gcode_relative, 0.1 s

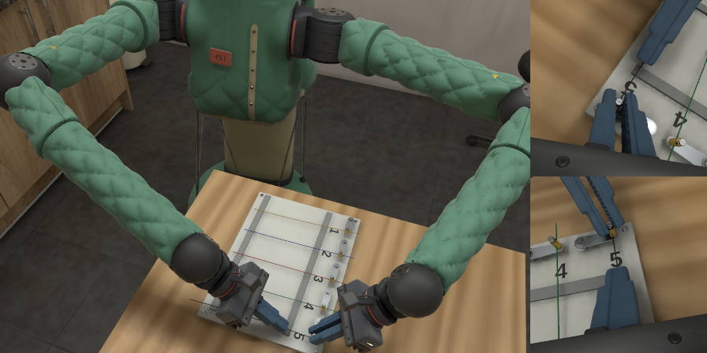R 851 272 835, 10 76 -64, 99 -13 0, 0. L 858 342 838, 18 -68 -71, -97 -25 0, 8. Base. Camera 1289 333 1679, -68 -15 -71, -22 98 1

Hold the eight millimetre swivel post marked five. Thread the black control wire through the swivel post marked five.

T1 G91 G1 X0.2 Y1.3 Z0.4 A0.0 B0.0 C0.0 S0.1
T2 G91 G1 X0.0 Y0.0 Z0.0 A0.0 B0.0 C0.0 S0.0
